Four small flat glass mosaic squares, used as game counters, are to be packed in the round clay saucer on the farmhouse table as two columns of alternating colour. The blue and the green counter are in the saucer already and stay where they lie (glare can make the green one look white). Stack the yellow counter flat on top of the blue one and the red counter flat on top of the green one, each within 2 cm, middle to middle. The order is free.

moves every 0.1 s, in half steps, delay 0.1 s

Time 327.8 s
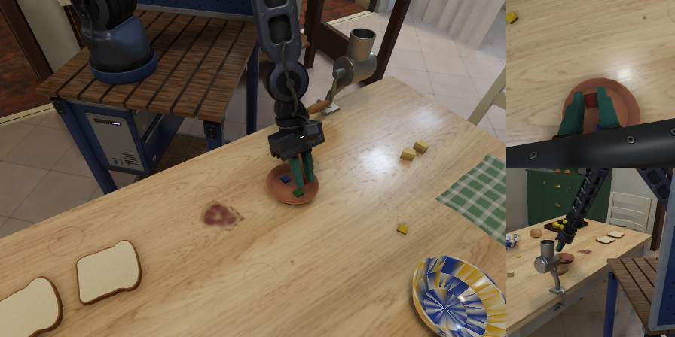C548 R529637359525589461416500446019e479477438

R494532502
R494536504498500500500
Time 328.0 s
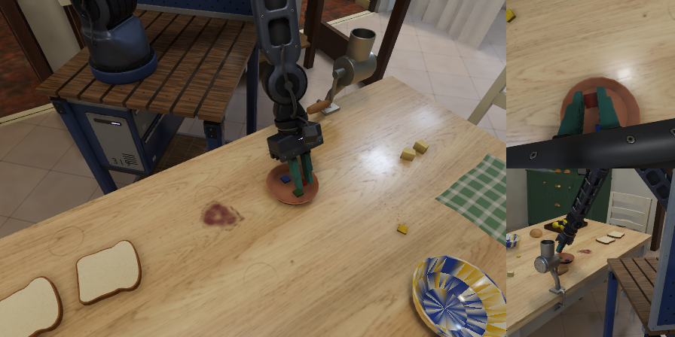C548 R528638359525589461416500446019e480478438

R496536502
R498532502
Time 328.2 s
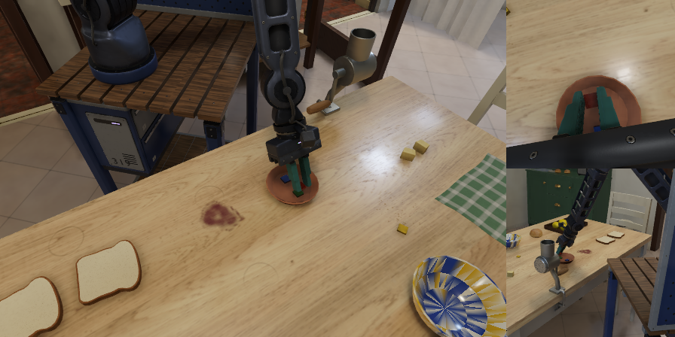C548 R528642360525588461416500446019e484481439

R498524500
R498516500
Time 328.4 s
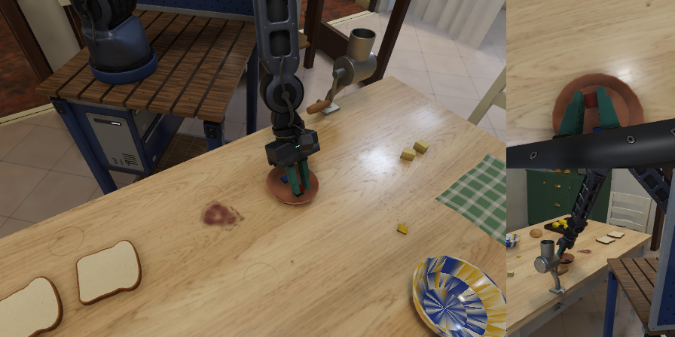C548 R528644360525588460416500446019e487483440

R498508500
hold
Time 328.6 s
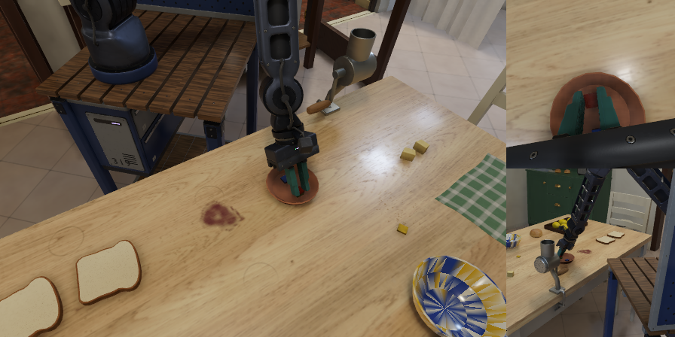C548 R527646360525588460416500446019e489485441

hold
R502500500500498500521
hold
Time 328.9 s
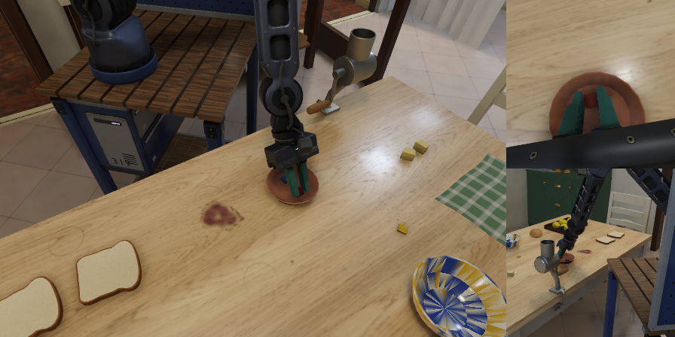C548 R527646360525588460416500446019e489485441

hold
hold
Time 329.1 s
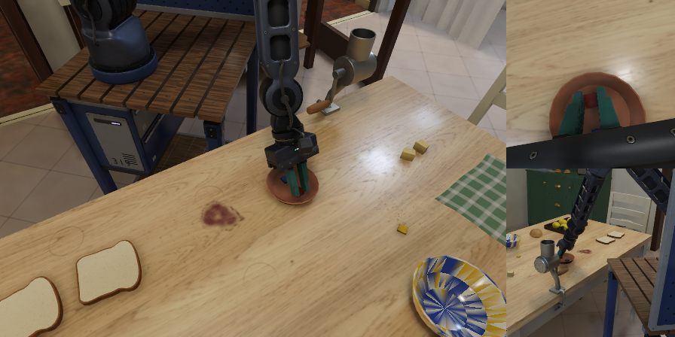C548 R528646360526588460416500445029e489485441

hold
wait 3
R502486498
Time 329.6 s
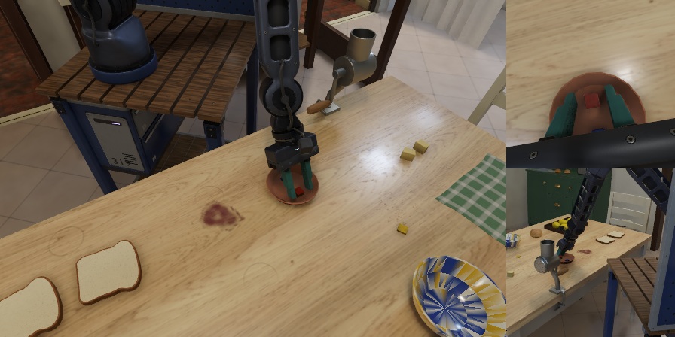C548 R528646360526588460416500445040e489485441

R508472497
R531454488498498498500
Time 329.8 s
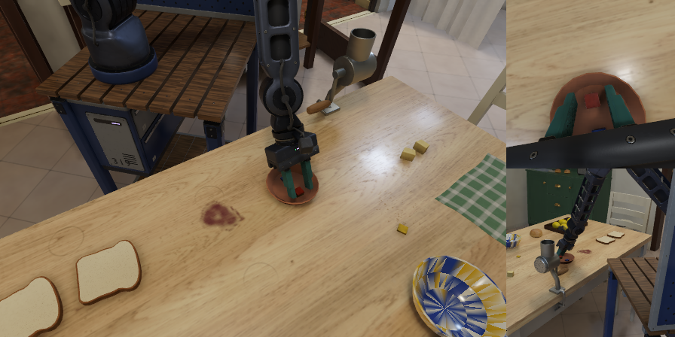C548 R528645360526588460416500445040e489485441

R556446478496492496500
R591446465493484491500
